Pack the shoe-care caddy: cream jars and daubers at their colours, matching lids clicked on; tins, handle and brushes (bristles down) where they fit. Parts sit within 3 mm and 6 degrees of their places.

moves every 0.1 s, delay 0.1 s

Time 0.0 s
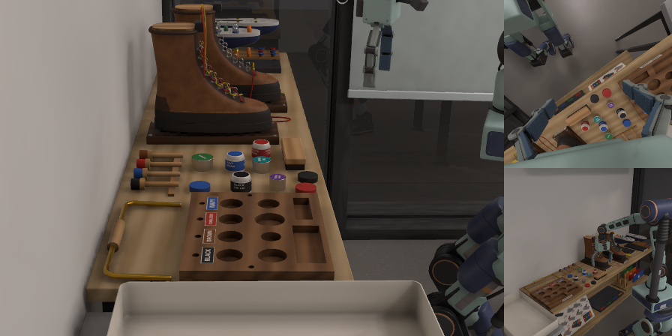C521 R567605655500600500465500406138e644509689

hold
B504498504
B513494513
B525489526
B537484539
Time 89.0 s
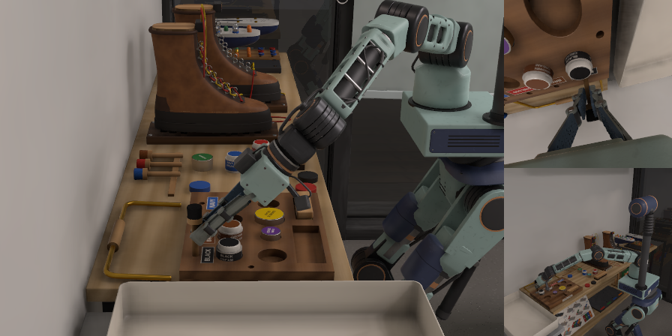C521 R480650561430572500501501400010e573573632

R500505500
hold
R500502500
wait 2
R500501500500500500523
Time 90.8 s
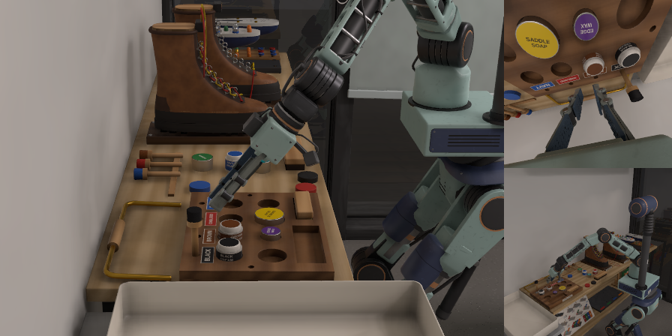C521 R486644589439579499503501400026e576543647

R483500552501501493500
R483500551501500493500
R484500550500500493500
R482500552500500493500
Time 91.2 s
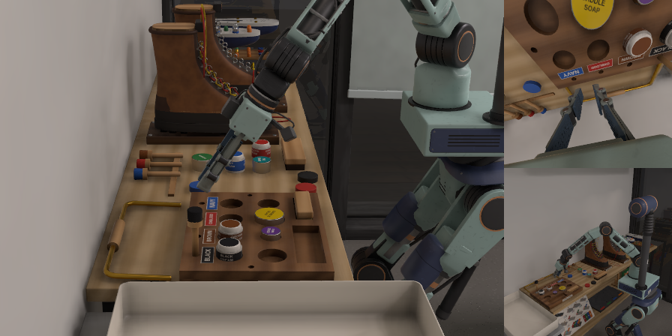C521 R479644612448585499503501400026e569535661

R482500551501500493500
R483500551501500493500
R483500551500500493500
R482501552500500493500
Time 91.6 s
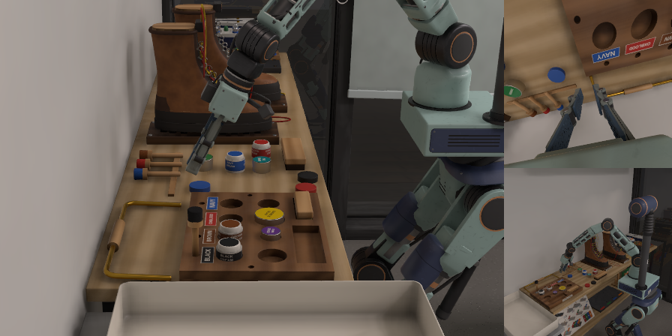C521 R472644635457590500503501400026e562532676

R483501551500500494500e483502537
R483501550500500494500
R482501551500500493500
R483503550500499493500
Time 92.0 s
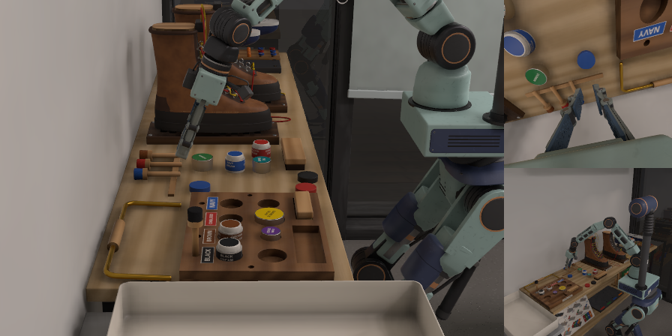C521 R464644657466594499503500400026e554532692

R483504550500499494500
R482504551500500494500
R483506550501500494500
R484508547501500494500
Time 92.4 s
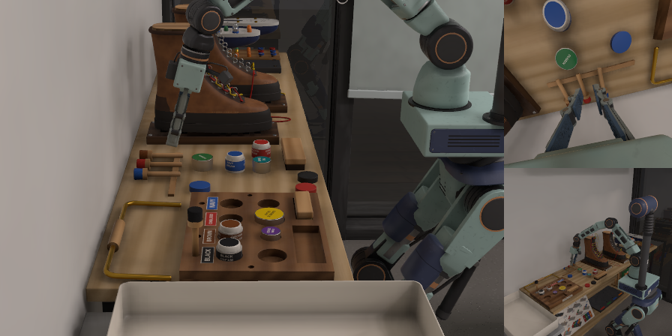C521 R456646680476597499504500400026e548537705

R486510542500500494500
R490511530500500496500
R494511517
R497507506
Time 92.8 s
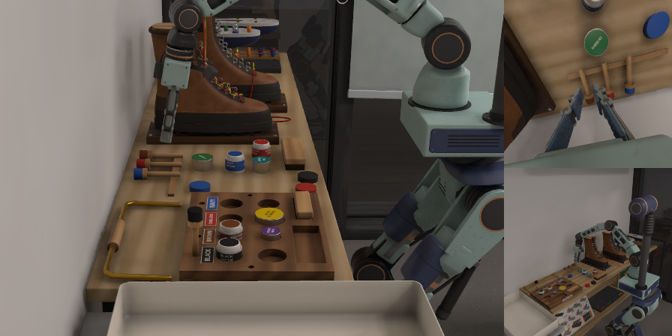C521 R451651696483599499504500400026e541545714

hold
hold
hold
hold
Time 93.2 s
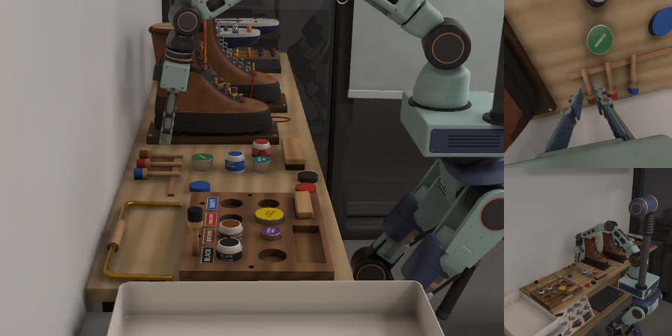C521 R450652696483598499504500400026e540546715

R500504500
R500510500
R500518501
R500522501
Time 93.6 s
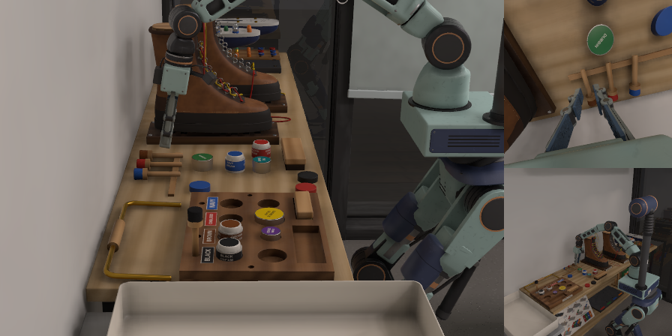C521 R450655696483598499504500400026e540547714

R500519500
R500513499500500500500
R500506500
hold
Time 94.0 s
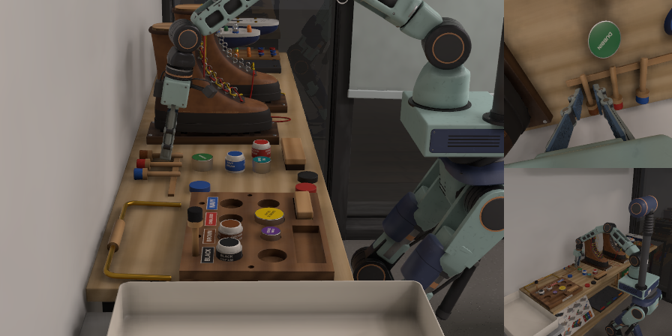C521 R450662696483599499504500400026e538550714

hold
R500500500500500500474
hold
hold
hold
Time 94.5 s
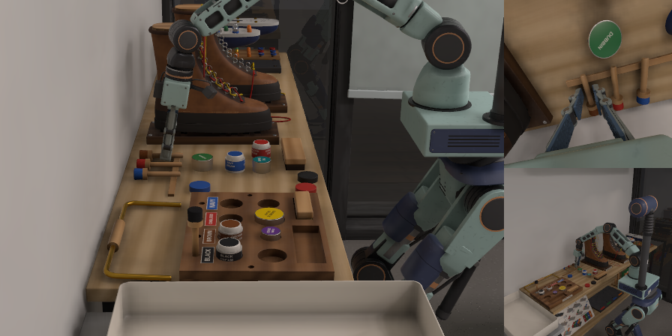C521 R450662697483599499504500400019e537551714

hold
hold
hold
hold
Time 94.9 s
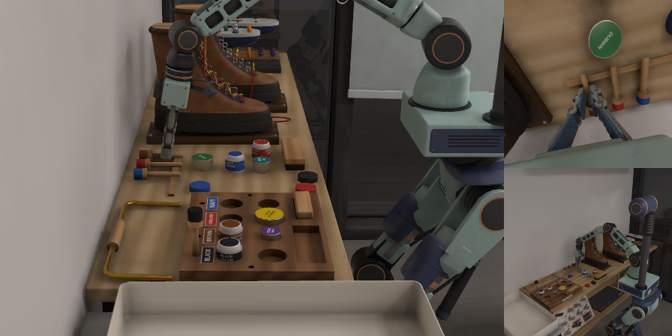C521 R450662697483599499504500400010e537551714

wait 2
R500494500
R501488499
R507480494
R514476487
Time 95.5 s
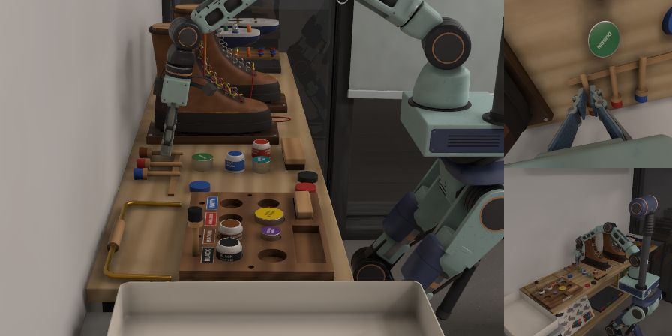C521 R450660696483598499504500400010e538549714

R524480478500500501500
R533489470e521473489
R537494467500501501500e522475487
R538496467500501501500e522477484
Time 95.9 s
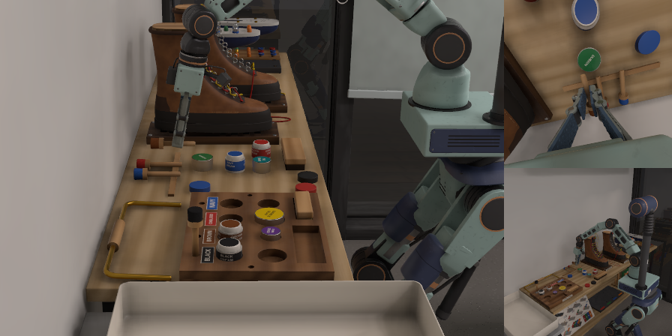C521 R460652687481598499504500400010e546538711

R538498467500500501500e521480483
R537499467500500501500e520483483
R536500468500500501500
R536501468500500501500
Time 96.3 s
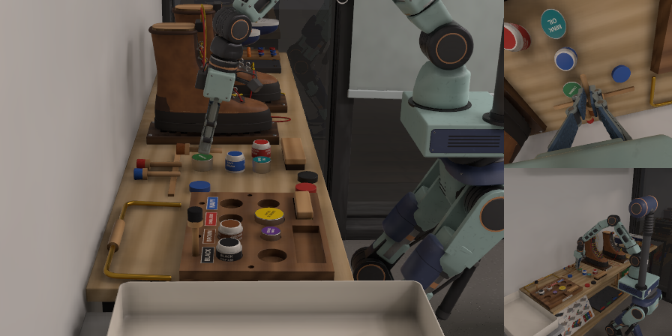C521 R477650673478598500503500400010e556529703

R534502471500500501500
R532504471500500501500
R530505473500501501500
R528506475
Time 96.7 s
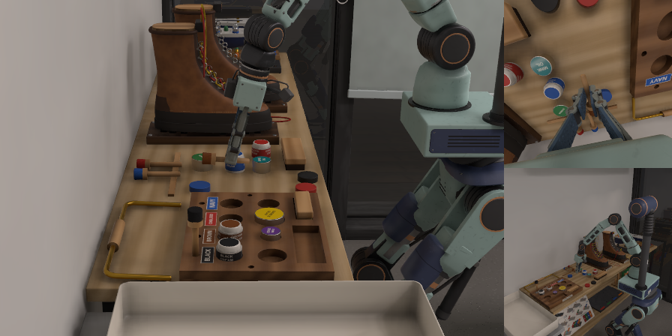C521 R493651660476597500503500400010e564524695

R527509477500500501500
R524512479
R518516484
R512519489
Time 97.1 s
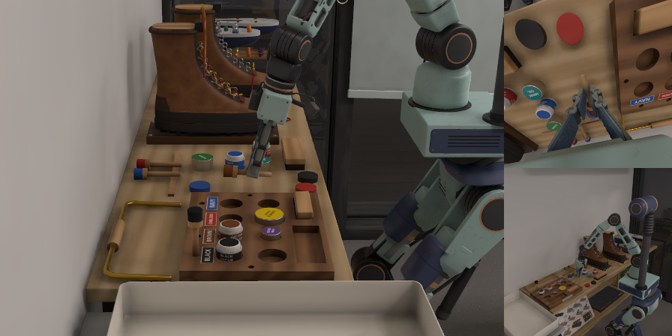C521 R504655649474597500502501400010e569523687

R506518494499500500500
R502513498499500501511
R501507500
hold
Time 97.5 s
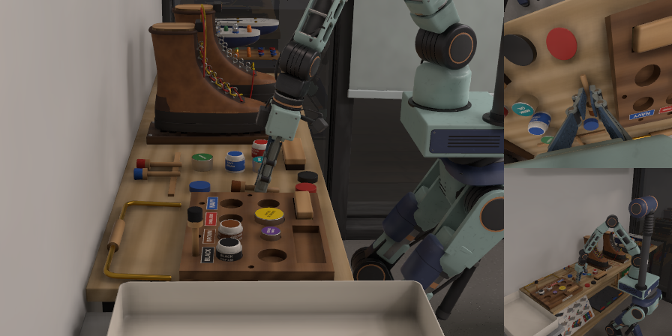C521 R508662646474596500502500400011e567525681

R499500501
R499500501500500499500
R499500500501500498500
R499499500501500496500
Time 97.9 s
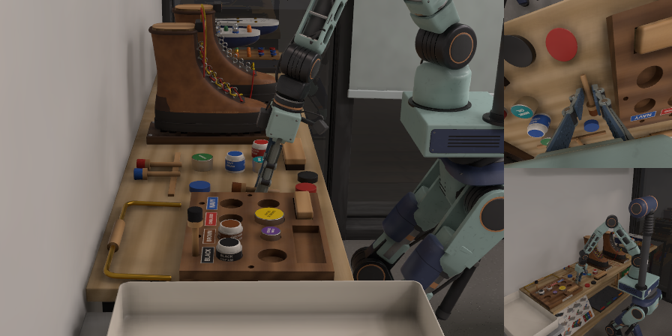C521 R508663646474597499502500400021e567526681

R499499500500500491500
R498498500500500487500
R497500500500500484500
R497501499500500483500
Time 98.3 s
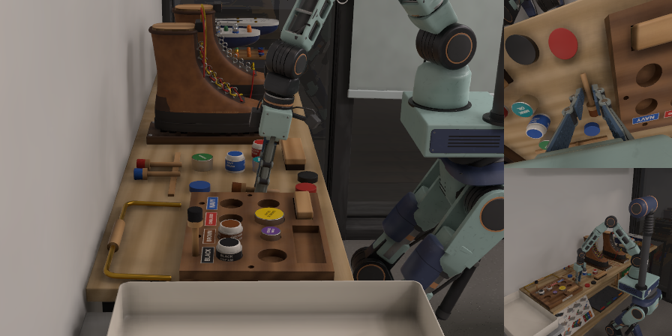C521 R507662647486599501502501400021e561528686

R497500500500500482500
R497499500500500482500
R497499500500500482500e472529509
R497499500500500482500
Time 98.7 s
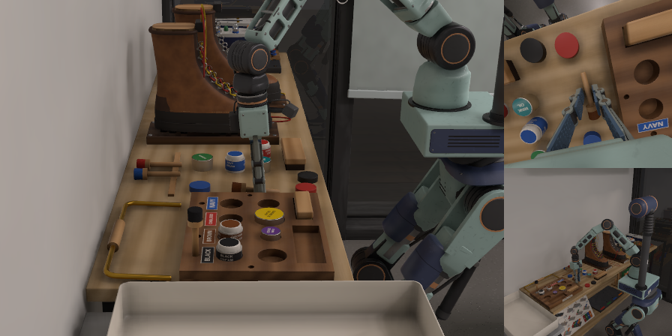C521 R506662646513599501502501400021e549538691

R496500500500500483500
R497500499500500483500
R497500500500500482500
R497500501500500483500
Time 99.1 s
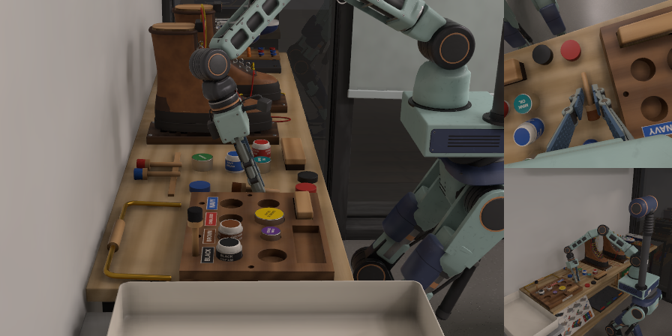C521 R504662646539592501502500400021e537553692

R498501500500501484500
R499501500501500486500
R499501500501500490500
R500501500501500494500
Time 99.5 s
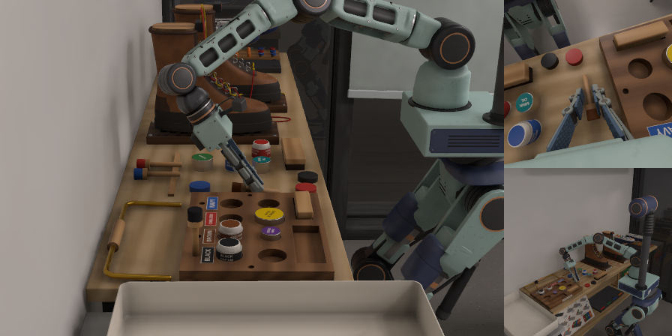C521 R503662646560580501502500400021e530572688

hold
hold
R500500500500500500500
hold
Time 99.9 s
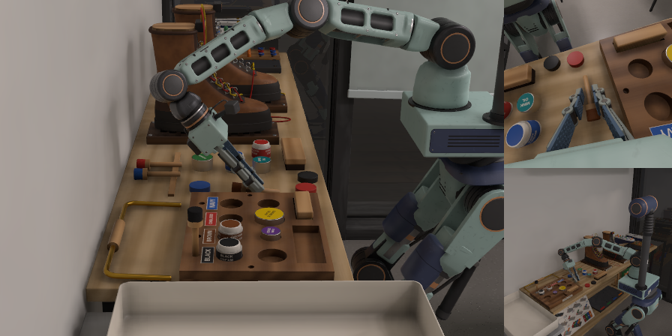C521 R503662646564576501502500400021e529577687

hold
R500502500
R500503500
hold
hold
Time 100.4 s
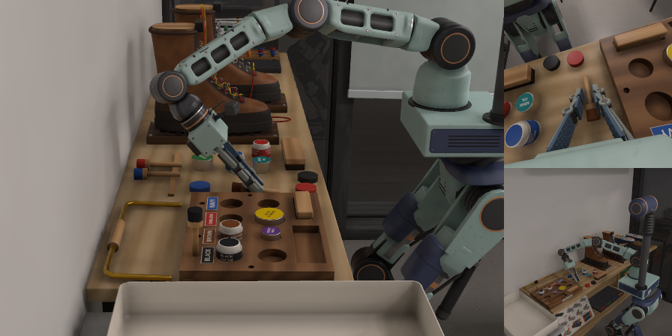C521 R503662646564576501502500400021e529578687

R500500500500500500478
hold
hold
hold
